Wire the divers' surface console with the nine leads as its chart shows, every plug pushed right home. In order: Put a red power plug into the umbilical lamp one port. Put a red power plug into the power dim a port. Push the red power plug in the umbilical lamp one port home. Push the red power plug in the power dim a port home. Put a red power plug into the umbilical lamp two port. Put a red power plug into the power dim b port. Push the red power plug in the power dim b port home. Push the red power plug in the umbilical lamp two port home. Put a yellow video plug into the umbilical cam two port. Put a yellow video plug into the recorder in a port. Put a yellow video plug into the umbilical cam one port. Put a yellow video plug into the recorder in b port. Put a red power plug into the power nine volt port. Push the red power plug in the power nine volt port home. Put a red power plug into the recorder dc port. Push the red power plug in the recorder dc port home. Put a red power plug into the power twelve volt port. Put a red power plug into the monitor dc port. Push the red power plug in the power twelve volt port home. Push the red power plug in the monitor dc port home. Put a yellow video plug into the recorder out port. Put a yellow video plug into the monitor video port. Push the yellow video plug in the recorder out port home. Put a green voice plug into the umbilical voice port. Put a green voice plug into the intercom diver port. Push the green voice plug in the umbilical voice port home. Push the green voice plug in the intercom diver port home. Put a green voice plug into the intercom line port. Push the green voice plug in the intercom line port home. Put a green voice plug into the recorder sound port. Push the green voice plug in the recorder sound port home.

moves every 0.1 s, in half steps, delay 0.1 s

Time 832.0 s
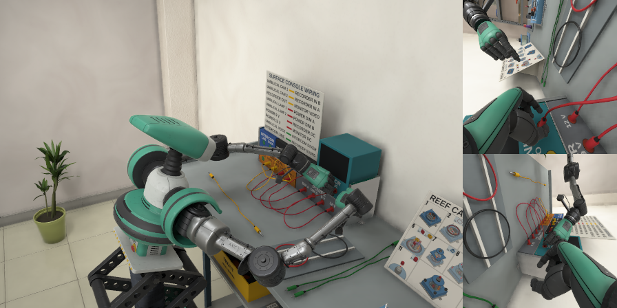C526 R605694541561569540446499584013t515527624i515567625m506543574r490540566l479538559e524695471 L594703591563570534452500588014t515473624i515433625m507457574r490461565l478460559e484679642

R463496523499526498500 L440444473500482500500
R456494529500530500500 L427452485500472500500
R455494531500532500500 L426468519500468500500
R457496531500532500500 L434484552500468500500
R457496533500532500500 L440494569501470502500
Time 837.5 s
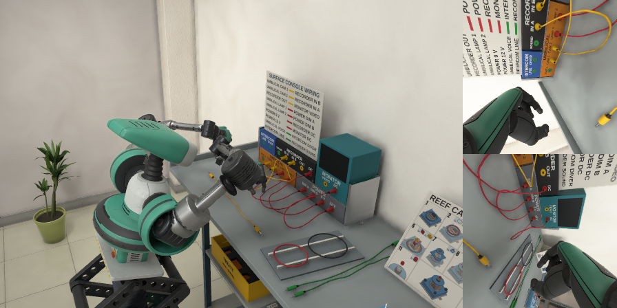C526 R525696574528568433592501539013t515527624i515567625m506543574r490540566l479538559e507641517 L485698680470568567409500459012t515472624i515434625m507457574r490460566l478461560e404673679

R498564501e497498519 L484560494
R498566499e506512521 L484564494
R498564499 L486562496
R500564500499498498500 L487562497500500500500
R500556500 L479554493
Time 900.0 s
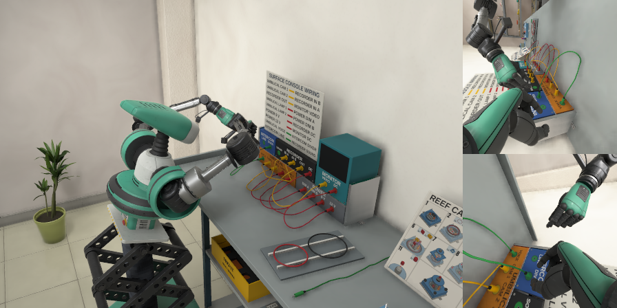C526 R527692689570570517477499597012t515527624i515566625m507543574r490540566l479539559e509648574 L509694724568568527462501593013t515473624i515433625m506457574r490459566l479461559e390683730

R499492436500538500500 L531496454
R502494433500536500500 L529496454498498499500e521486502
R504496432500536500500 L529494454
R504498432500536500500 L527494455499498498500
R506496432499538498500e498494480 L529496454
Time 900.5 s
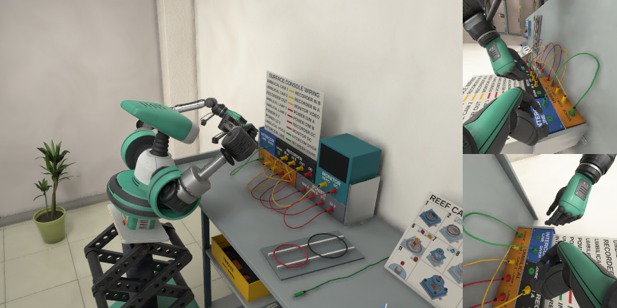C526 R527691670571570494510498599012t515527624i515566625m507543574r490540566l479539559e506642567 L517693712568568528461502592013t515473624i515433625m506457574r490459566l479461559e397680730

R506496432499538498500 L529496454499498498500
R506498434500536500500e503502482 L529494454498498499500
R506498432500536500500e510510483 L529494454
R506498432500538500500 L529496454500498500500
R506498432500538500500 L529496454500498500500
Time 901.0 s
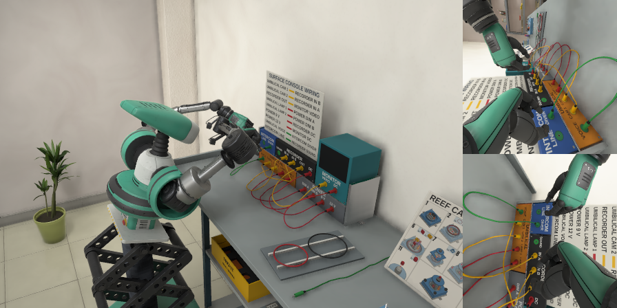C526 R529690652566569471543497590012t515527624i515566625m507543574r490540566l479539559e507643562 L525692700568568528459503591013t515473624i515433625m506457574r490459566l479461559e405676729

R506496432499536498500 L527496455499498498500
R506498432499536498500 L527496455498498499500e530482489
R508498431500536500500 L529496454e532478489
R508496431500538500500 L529494454499498498500
R508498431498538501500e493496483 L529498454
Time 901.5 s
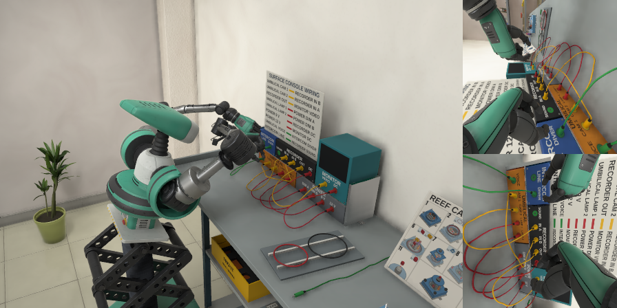C526 R530690633554569452570495572012t515527624i515566625m507543574r490540566l479539559e506642556 L532692688568568529458504590013t515473624i515433625m506457574r490459566l479461559e415672727

R508494431500536500500e490492480 L529492454499498498500
R508496431500536500500 L527494455
R508496431500536500500 L527494455498498499500
R508498431500536500500 L527496457
R510498431499536498500 L528496459500498500500
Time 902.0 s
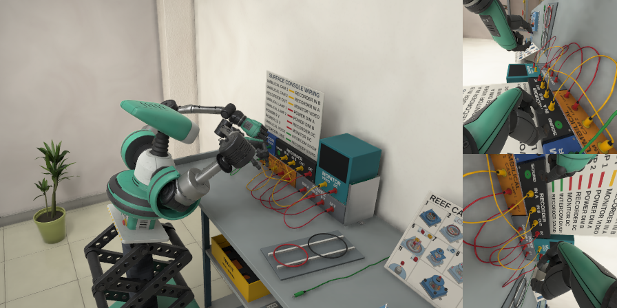C526 R532689614536569438589495545012t515527624i515566625m507543574r490540566l479539559e505641550 L540690676568568529456505590013t515473624i515433625m506457574r490459566l479461559e425668723

R507496438499534498500e490494478 L523496464500498500500e528480482
R506496448500526500500e484488482 L517496472499498498500
R503496468498516501500 L508496485
R500498485498508501500 L502498493
hold
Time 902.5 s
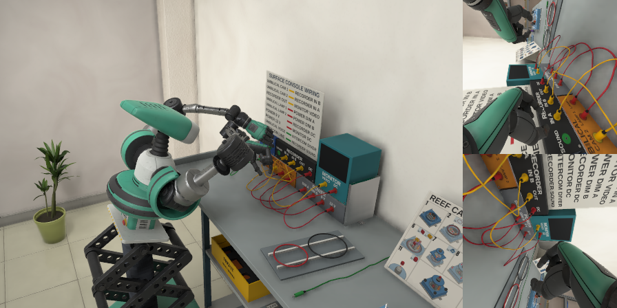C526 R533688602523569431596494526012t515527624i515566625m507543574r490540566l479539559e503640545 L544690670568567530455506589013t515473624i515433625m506457574r490459566l479461559e429664719

hold
hold
B500498500
B501493499
B501486499
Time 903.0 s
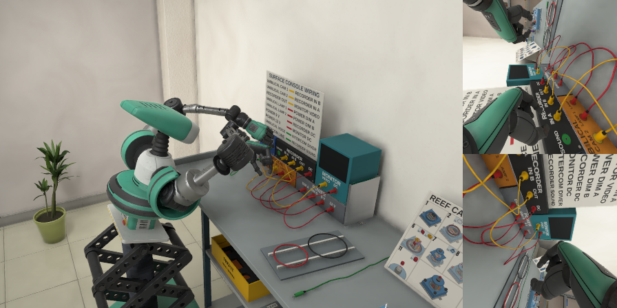C526 R533688602523569431596494526012t515527624i515566625m507543574r490540566l479539559e503640544 L544690669568567529455506589013t515473624i515433625m506457574r490459566l479461559e430665718

B502478498
B502470497
B503462496
B503456495
B503451495
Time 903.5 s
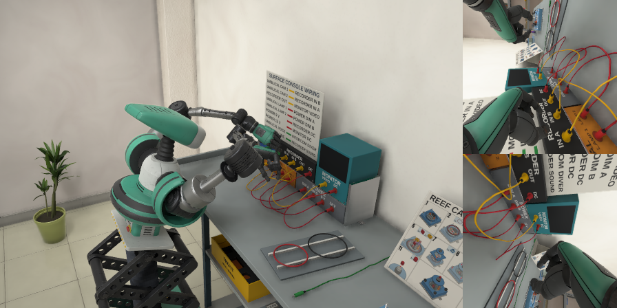C526 R542688585522569431597494525012t515527624i515566625m507543574r490540566l479539559e512640529 L554690653568567529456506590013t515473624i515433625m506457574r490459566l479461559e440665704

B504445495
B505440494
B505436493
B504433493
B505430493
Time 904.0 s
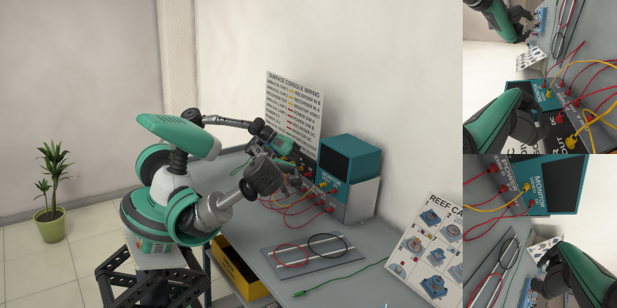C526 R559688555520569430597495523012t515527624i515566625m507543574r490540566l479539559e527640499 L572690622569567527458506591013t515473624i515433625m506457574r490459566l479461559e460665675

B505429493
B505428492
B505428492
B505429493
B505431493
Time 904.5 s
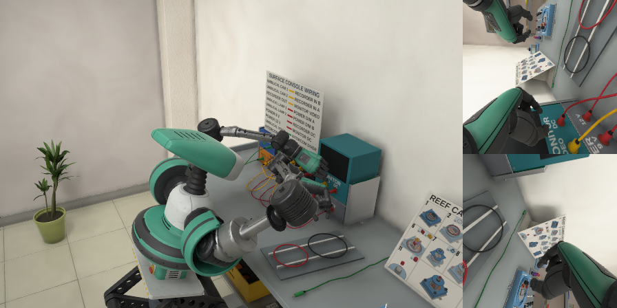C526 R577688517518569430598495520012t515527624i515566625m507543574r490540566l479539559e543640463 L593690584569567525461506592013t515473624i515433625m506457574r490459566l479461559e481665641

B504434493
B504437493
B504442494
B504446495
B504452495
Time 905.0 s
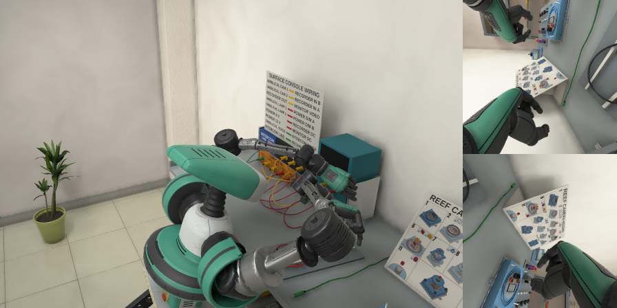C526 R592688485516569430598495518012t515527624i515566625m507543574r490540566l479539559e557640432 L609690552570567524463506593013t515473624i515433625m506457574r490459566l479461559e499665611

B503458496
B503465496
B502472497
B502479498
B501487499
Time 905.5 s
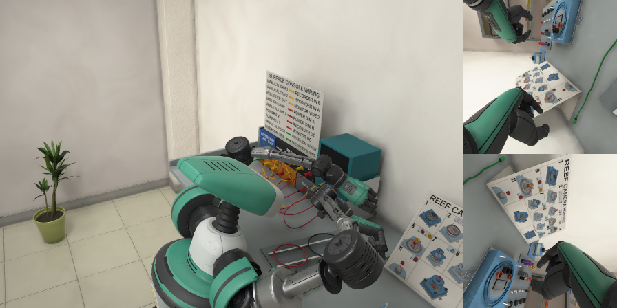C526 R600688468515569429599495516012t515527624i515566625m507543574r490540566l479539559e564640415 L618690534570567523464506593013t515473624i515433625m506457574r490459566l479461559e508665595

hold
hold
hold
R485504504500508500500 L507504504
R470512504500518500500 L518512505
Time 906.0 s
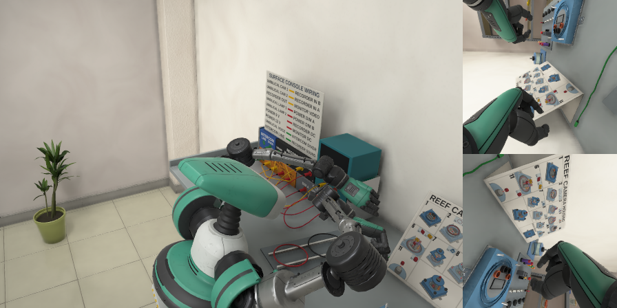C526 R599689468514569429599495514012t515527624i515566625m507543574r490540566l479539559e565640414 L618690534570567523464506593013t515473624i515433625m506457574r490459566l479461559e509665594

R455516511500528500500e489476551 L530520510
R447516517500534500500e472460562 L536526517
R441516519499536498500e465458566 L541528522
R440518515499536498500e466466564 L543530521
R441518512500536500500e467472559 L547530518
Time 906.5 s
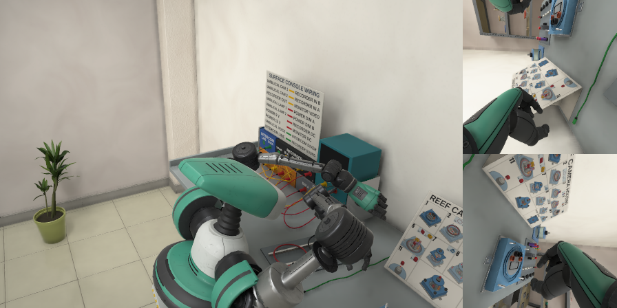C526 R584694471494569428599494485012t515527624i515566625m507543574r490540566l479539559e559632430 L628697538570568523464506593013t515473624i515433625m506457574r490459566l479461559e515669592

R442518514500536500500e470478556 L547532520
R444520516500536500500e473486553 L547532520500502500500
R447522517500536500500e479492550 L545532520
R454526519502536501500e489500549 L545532520
R458528522502536501500e495506547 L545528519
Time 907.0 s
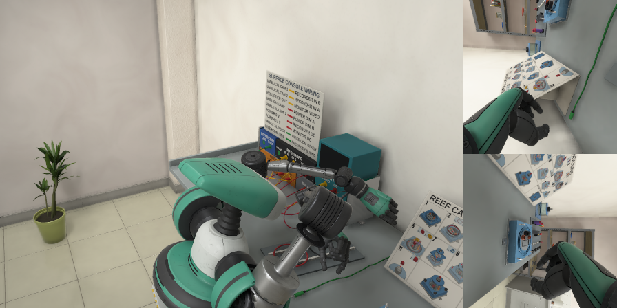C526 R569700475471569434588494454012t515527624i515566625m507543574r490540566l479539559e552629444 L641705543570568522465506594013t515473624i515433625m506457574r490459566l479461559e523676587

R463534525500536500500e502512549 L542532515
R466536528500536500500 L537534512
R471538531500536500500 L534532509499500498500
R476542532500536500500e529534536 L528534504
R478544533500534500500e541544528 L525532501
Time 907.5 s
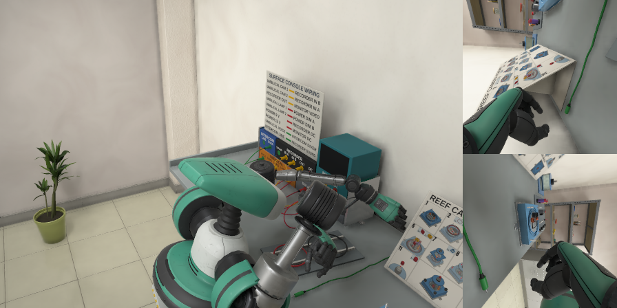C526 R560710483451569447568493427012t515527624i515566625m507543574r490540566l479539559e555634456 L651714546570568522465506594013t515473624i515433625m506457574r490459566l479461559e530684582

R480548531501532502500e546548522 L523532500
R482548526501524502500e542546517 L518526499
R486540518502514499500e534540511 L512518499
R492524508e520524505 L506510498
R497508503
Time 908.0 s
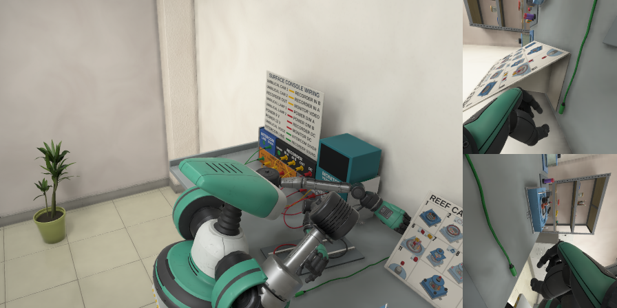C526 R556720490442569457554493416012t515527624i515566625m507543574r490540566l479539559e565645460 L655721546570568522465506593013t515473624i515433625m506457574r490459566l479461559e533688578

hold
hold
hold
hold
R502500499
L499498498
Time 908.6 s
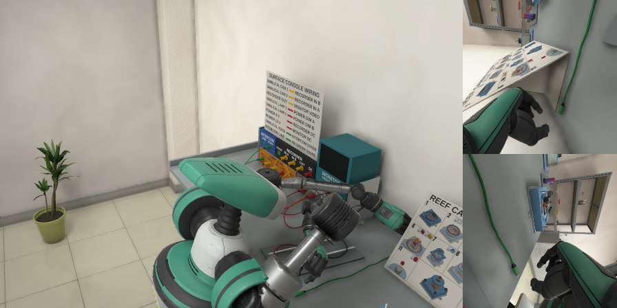C526 R556720490442569457554494416012t515527624i515566625m507543574r490540566l479539559e565645460 L655721546570567522465506593013t515473624i515433625m506457574r490459566l479461559e533688578

hold
hold
hold
R499516498500502500500t500501500i500499500e514516498 L502516493
R499536498t500505499i500495499m500500499r500500499l500501499e527532499 L506534486t500496499i500505499m500500499
R499550498500502500500t500501500i500498500m499500500r500501500l500501500e527538507 L509550481t500499500i500502500m499500500
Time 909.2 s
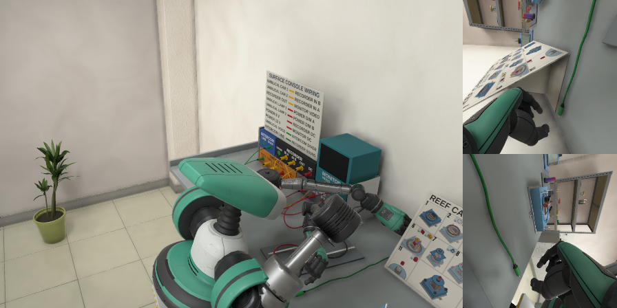C526 R555724490442569458554494416010t515529624i515565625m507543574r490540566l479539559e568648460 L655724544570568522465506594012t515472624i515434625m506457574r490459566l479461559e534690577

R499552498500502500500t500502500i500498500e516528512 L509550481t500499500
R498548499500502500500t501505499i501495499m500500499r500500499l501500499 L504548486t500495499i501504499m500500499r500500499l500500499
R498540499t500500501i500499500m500500501r500499500l501500500 L500540494t500501500i499500500m500500501r500500501l500500501
R500528500i499502501r500500501 L499530498t500498499i500503499m501500500r499500500l501500500
R500520500i499503501r500500501 L500520500t500501501i500499501m500500501r500500501l500500501
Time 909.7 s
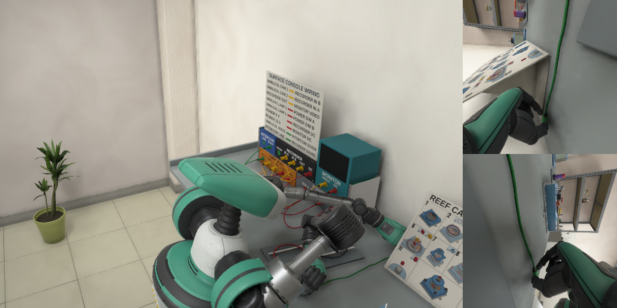C526 R556735490441569458552494415005t513532624i515562625m506543574r490540566l479539559e571654463 L657735542571567522465506593008t514469623i515437625m506457574r490460566l479461560e535695574

Lt501499501i500501500l500500499
R499512498t504496501 L500510500t503495500i501505499m500500498r500500498l500500498
Ri500501500 Lt504491498i502511497m500500497r500500497
Rt505495501 L502510501501502502500t504491498i502510498m500500497l501500497
Rt506495501 Lt503496499i501506498m500500497r500500497
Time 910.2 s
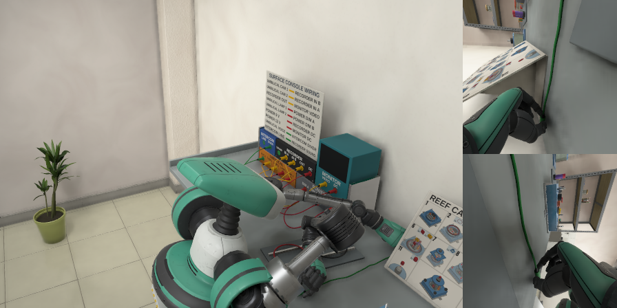C526 R556735490441569458552493415005t512532624i515563625m506543575r490540566l479539559e571655463 L657736541571567522466507594000t513464623i516440624m506457571r490460564l479461557e535696574

Rt507494501i500502500 Lt502505502i500498501m500500497r500500497l501499498
Lr500499498l500499499
R497504497t508494502 L505502503m500500501r500499500l500500501
R496498495t506496501 L509496502m500500502r500500502
R496502495t504502500i501497500m500500498r500500499 L506500500
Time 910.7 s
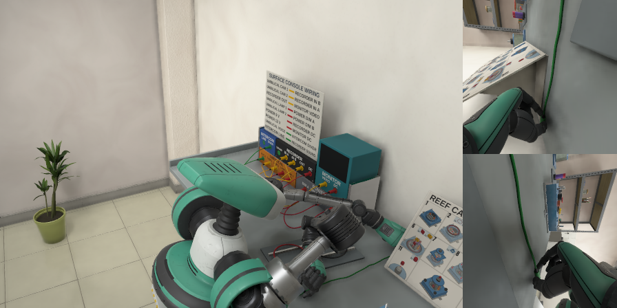C526 R555735489441569458552494415008t513531624i515564625m506543575r490540566l479539559e571654462 L657735541571567521466506594004t513467624i516439625m506457570r490459562l479460556e536696573

R497508497t503508498i501492498m500500497r500500497l500500497 L502506501t502502500i500499500m500500502r500500502l500500502
Rt503507498i501494498m500500497 Lt502497500i500502500m500500504r500500503l500501503
Rt503509498i501491497m500500497r500500497 Lt502495500i500505500
Rm500500497r500500497l501500498
Rm500500497l501501498 Lt502495500i501506500
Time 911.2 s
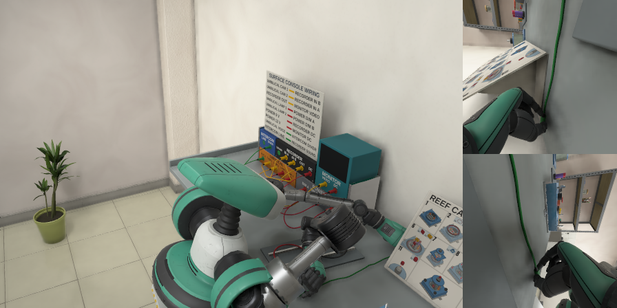C526 R555735489441569458553493415000t513537622i516560624m506544570r490540562l479539556e571654462 L658735541571567522466506594002t513465624i515440626m507457574r491459566l479461559e536696573

Rm500500497r500500497l501501498 Lt502498499i500504499
Rm500500497l500500498 Lt502493498i501508497m500500498r499500499l500499499
Rm500500497r500501497l500500498 Lt503489496i502512495m500500497r499500497l501500497
Lt503488496i502512495m500500497l501500497
Rm500500497r500501498l500501498 Li502512496m500500497r500500497l501500497
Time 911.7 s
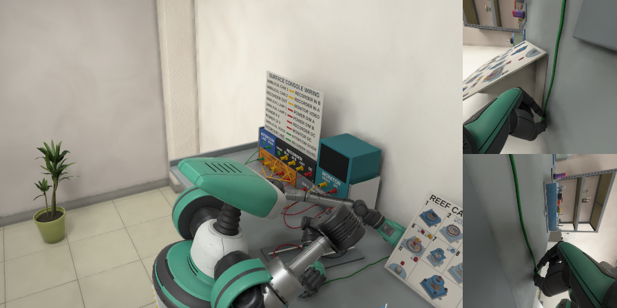C526 R555735489441569458552493415000t513537622i516560624m506544566r490541558l479540553e571654462 L658735541571567522466506594000t513464624i516442625m507457572r490460563l479461557e536696573

Lm500500497r500500497
Lm500500497l500500498
Rm500501499r500501499l500501499 Lm500500497r500499497l500500498
hold
R501504502 Li502513496m500500497r500499497l500499498
R503494503t503506499i502491498r499501499 L496498499t502488496i502513495m500500497
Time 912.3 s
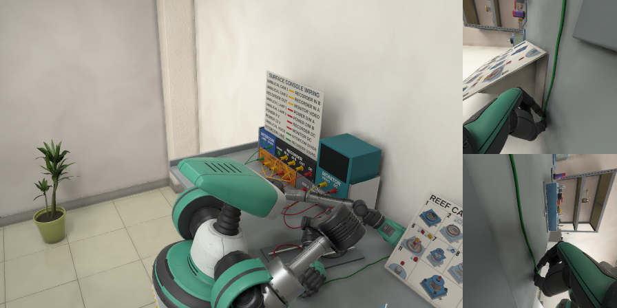C526 R555735489441569458553493415000t513537622i516560624m506545563r490542556l478542551e571654462 L658735541571567521466506594000t513463624i516442626m507456567r490459558l479460553e536696573

R507480504 L491490498m500500497r500499498l500499498
R514458504500496500500i501493498 L490478501m500499498l500499499
R516446499500490500500t501503499i500497499 L485466504t502491497i501508497m500499498r500499499l500499499e489472520
R520448488500480500500t500502500i499499500m500500501r500500501l500499501 L473458508t502494499i501505499m500499499
R523458479501470502500i500498500m500500502r500500502l501499502e481464485 L462450513m500500501r500500501l501500501
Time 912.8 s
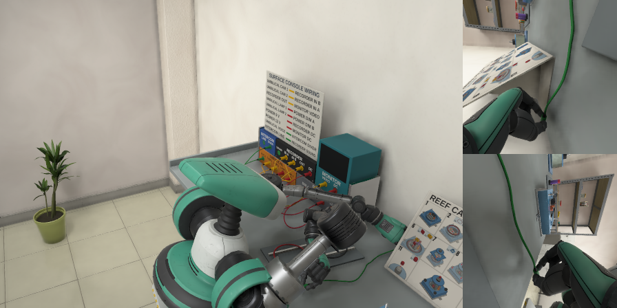C526 R559726488444569454559494419001t515536623i516559624m506545563r490542556l478542551e569650459 L654729542571567522466506594001t514464624i516442625m507455563r490458556l478459551e533691578

R525462476501464502500t500503499e475458484 L458446514m500501502
R525464476500464500500t500504499i501495499e476462482 L456444513500498500500t501494498
R524464475500464500500t500505498i501494498e482470474 L455448511r500500501l500500501
R526464474499464502500t500504499i501495499e486472466 L455446509501498502500m500500501
R524464475499464502500t500505498i500495498e488474464 L454446505501496502500t501493498i501508498
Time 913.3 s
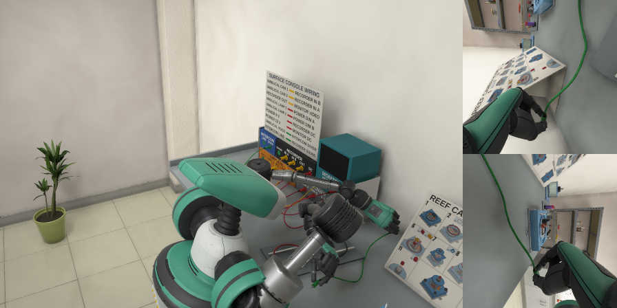C526 R567716481461569439582495443000t514536623i516559625m506545565r490542558l479541552e564640453 L643715546570567523465506593000t514464624i516442626m507456565r490458558l478459553e524680588

R525464476500464500500t500504499i500496499m500500499r500500499l500500499 L453444503501494502500i501507498
R524464481500464500500t500503499i500497499 L451448503501494502500t501494498i501506498
R527464486500464500500m500500501r500500501l500500501 L452448505
R529464492500464500500t501505499i501495499m500500501r500500501l500500501 L450452508501496502500
R529464498501464502500t501504499i501496499 L447454511501494502500t501492498i500507498e458470520
